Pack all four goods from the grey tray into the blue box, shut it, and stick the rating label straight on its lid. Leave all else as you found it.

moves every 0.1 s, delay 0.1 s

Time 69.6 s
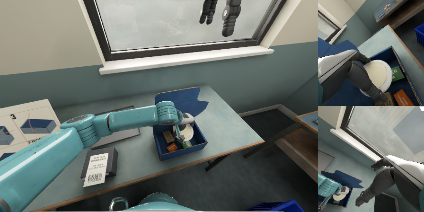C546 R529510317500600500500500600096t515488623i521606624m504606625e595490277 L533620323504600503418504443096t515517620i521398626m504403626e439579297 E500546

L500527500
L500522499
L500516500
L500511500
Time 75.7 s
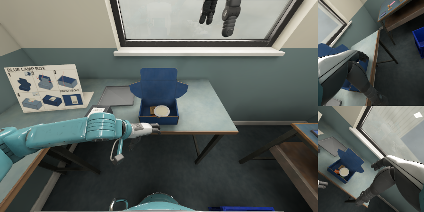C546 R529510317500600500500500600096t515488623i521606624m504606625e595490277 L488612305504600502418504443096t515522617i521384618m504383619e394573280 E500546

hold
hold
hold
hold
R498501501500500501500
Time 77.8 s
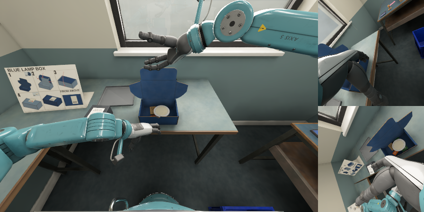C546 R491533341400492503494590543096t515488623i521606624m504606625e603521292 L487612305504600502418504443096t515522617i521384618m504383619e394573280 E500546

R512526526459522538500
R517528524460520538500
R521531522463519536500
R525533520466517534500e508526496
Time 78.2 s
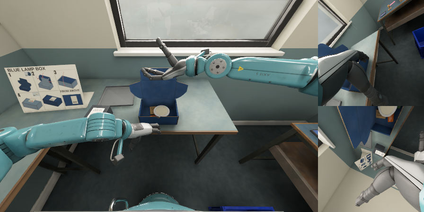C546 R496542353425456549448585496096t515488623i521606624m504606625e606534293 L487612305504600502418504443096t515522617i521384618m504383619e394573280 E500546

R526533516469516532500e506523496
R525532512472514530500e505521496
R524529509477512526500e505518495
R522527506481511522500e505514495
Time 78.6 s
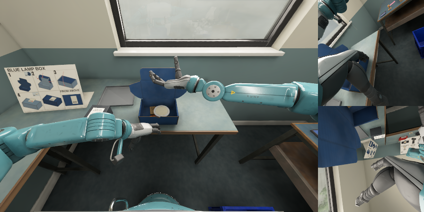C546 R509556362462461584412544481096t515488623i521606624m504606625e608544291 L487612305503600502418504443096t515522617i521384618m504383619e394573280 E500546

R519522503485509518500e503512496
R515519502488507514500e502510497
R511513501492505510500e502508497
R506506501496503506500e501503499
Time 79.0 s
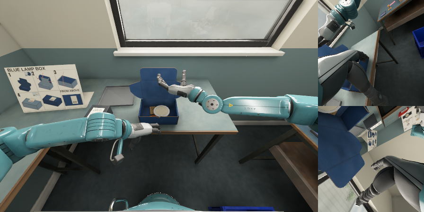C546 R518567364484475595402514487096t515488623i521606624m504606625e610550289 L487612305503600502418504443096t515522617i521384618m504383619e394573280 E500546

hold
R499500500
hold
hold
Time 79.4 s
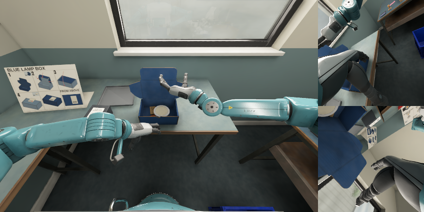C546 R519568364487477597401508489096t515488623i521606624m504606625e610551289 L487612305503600502418504443096t515522617i521384618m504383619e394573280 E500546

R493486502502508495500t500501500i500499500 L496497516505503502500
R486473505504516489500t500507502i500496501m500498500 L492494533510507505500t500498501i500503502m500503502
R480471506504521486500t500502501i500499501e462462527 L489491543516510507500t500496503i500505503m500505503
R477474508503524486500t500505501i500495501m500493500 L489490546520512508500t500493504i500507504m500507504
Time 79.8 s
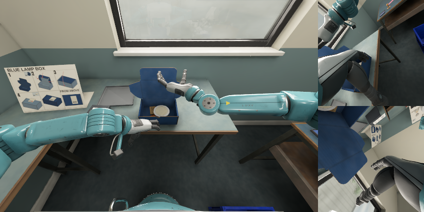C546 R517563365497475597401516501096t515490624i521604625m504606625e605545293 L486610312500600509415505447096t515522617i521384618m504384619e393571282 E500546

R472474510502525488500t500505500i500493500m500489500 L490490544522512508500t500490506i500511506m500511505
R467475513499524492500t500508500i500493500m500488500 L491491541523511507500i500511505m500512503
R462478518493518500500t500510500i500493499m500489500 L492491538524510507500t500491503i500512503m500511502
R461484523486510508500i500491499m500494500 L493491535525509507500t500489502i500512501m500511500
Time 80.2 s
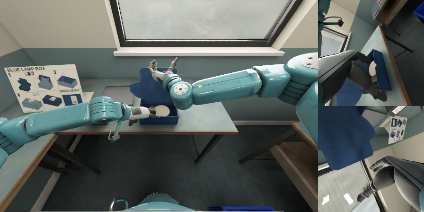C546 R507552369525471592412532534085t515495624i521595626m504595625e582533304 L481606332494591540407509465096t515513623i521394624m504395625e393566283 E500546

R471494525482501514500i500489500m500495500 L494492533526508506500i501507499m500511500
R483503526480494516500t500503498i500489500m500493500 L495494532526507506500t500495500i501504498m500506500
R492507526480490517500t500508499i500494500m500488500 L496494532526505506500t500495500i500507499m500508500
R496508525481488517500t500511500i500494500m500488500e510500499 L496494532527504506500t500491500i500511500m500507500e503512496
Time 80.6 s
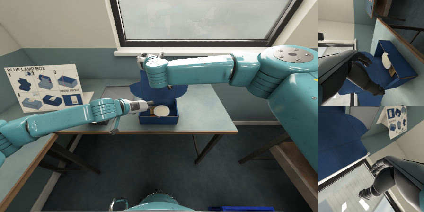C546 R494550380532498595409527532066t515504624i521584625m504587625e568532306 L478602348492569572403510480080t515503625i521408625m504408625e392567282 E500546

R498510524481487516500t500512500i500491500m500488500 L495494532527503507500t500488500i500512500m500512500
R499512523481487515500t500511500i500489500m500495500 L495494533527502507500t500489500i500512500m500512500
R500516521483488514500t500509500i500495500m500495500 L495494536526502507500t500489500i500511500m500512500
R501518517487490511500t500503500i500496500 L493495538525502507500t500490500i500505500m500510500
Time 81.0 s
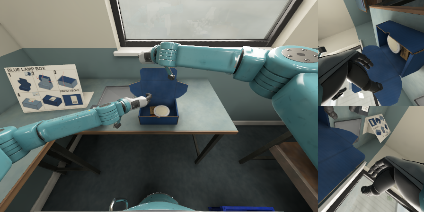C546 R492556390512531594401510510041t515517624i521574625m504573625e571532306 L477598363491536593401506488056t515491625i521421625m504420625e394574280 E500546

R500511510493494507500t500503500 L492497536521501506500t500490500i500505500m500505500
R500503504t500503499i500496499m500498499 L493499530515501504500t500501500i500501500m501500500
R500501500t500509498i500493498m500497499 L496499518508500503500t500497499i500506499m500502499
Rt499500500i500499500m500499500 Lt500499500i500501500m500502500
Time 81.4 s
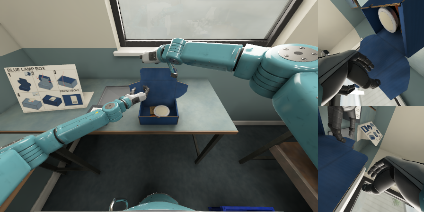C546 R492561395499542591400500499033t515522624i521570625m504570625e570531306 L474595378492506599400501491038t515481625i521428625m504428625e401584279 E500546

Rt500502500i500499500m500499500 Lt500495500
Rt500497501i500504501m500502501 Lt500499500m500499500
R500502500 L500500501t500496500i500503500m500501500
R500509500 L499500507t500499500i500501500m500500501
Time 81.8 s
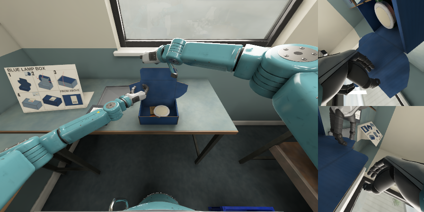C546 R492561394499542591400500499028t515525624i521568625m504569625e570531306 L473595380491504600400500491035t515479624i521430625m504430625e403585279 E500546

R499515500 L499499512t500495499i500503499m500502500
R499516497501499500500 L499500511t500499500i500498500m500499500
R500512492503499500500 L500500507m500500499
R500508484507500499500 Lm500499500
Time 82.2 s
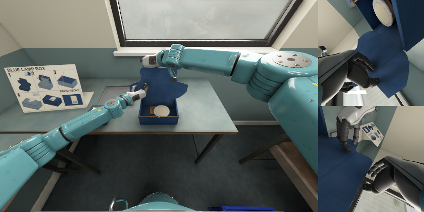C546 R491566394499542591400500499031t515524624i521570625m504571626e571535306 L473595383491504600400500491030t516476624i521432625m504430625e404584281 E500546

R500508478511500499500
R500510477514500500500
R500512479516500500500i502501500 Li500497501
R500514482515500500500
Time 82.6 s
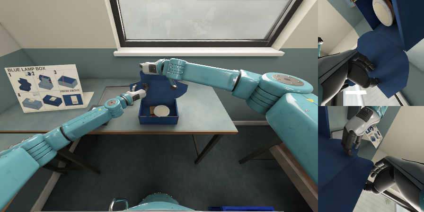C546 R491567386499528596400500499031t515524624i520570625m504571626e578549305 L473595384491504600400500491031t515477624i521431625m504430625e405584281 E500546

R501514485514500499500 L498500502m500499501
R501514489512500499500i502501501 L491500498i500497500
R500513491510501499500e501525491 L483500494
R500514492507501499500 L476500490i500500499
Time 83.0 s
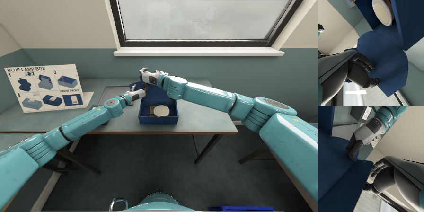C546 R492570380498508600400499498032t515524624i520571625m504571626e581565301 L471595383491504600400500491033t515477624i521429626m504429626e403584281 E500546

R500515493505500498500i502499500 L471501488i500501500
R501519493 L469500487
R501523493501501499500 L472501487i500501500
R501528495 L481501492i500501500
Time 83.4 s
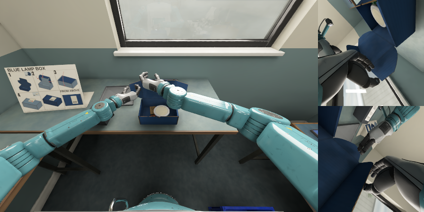C546 R492575376498501600400500498032t515523624i522571626m504571626e581572297 L460595378491504600400500491033t515477624i521429625m504429626e395583273 E500546

R500530497498500499500 L492501497
R501526501490500499500 L499500500
R501521504483500499500i500499499
R500518507479500499500
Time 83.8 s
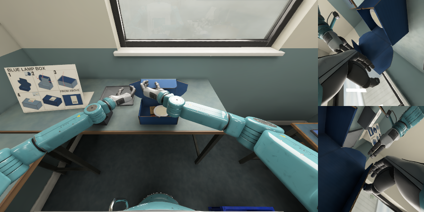C546 R492586374499507600400500499032t515523624i522571626m504571626e581578295 L455595376491504600400500491033t515477624i521430625m504429626e392583269 E500546

R500518510479500499500
R500512509484500499500i500498500
R501505505490500500500
R501497498495500500500i500500501
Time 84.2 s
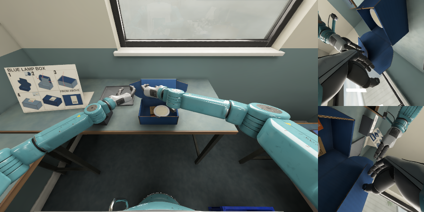C546 R492593377499533594400500499032t515523624i521570625m504571626e580567300 L455595376491504600400500491033t515477624i521430625m504429626e392583269 E500546

R502490491
R503483482
R506478474
R510477469
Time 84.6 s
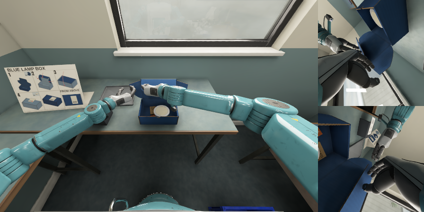C546 R492589373499537593400500499032t515523624i521570626m504571626e583563301 L455595376491504600400500491033t515477624i521430625m504429626e392583269 E500546

R513477467e522487495
R518479470
R521482475
R515488486
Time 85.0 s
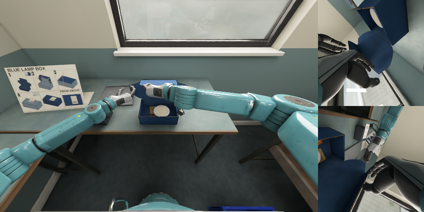C546 R498580360499537593400500499032t515523624i521570626m504571626e592558298 L455595376491504600400500491033t515477624i521430625m504429626e392584269 E500546

R505495495i500501500
hold
hold
hold
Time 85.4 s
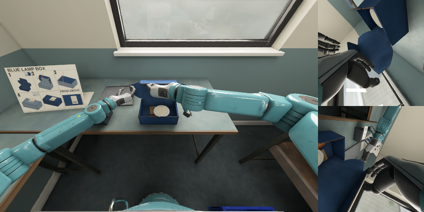C546 R502577356499537593400500499032t515523624i521570626m504571626e597557297 L455595376491504600400500491033t515477624i521430625m504429626e392584269 E500546

hold
hold
Le503507497
hold
Le506510495
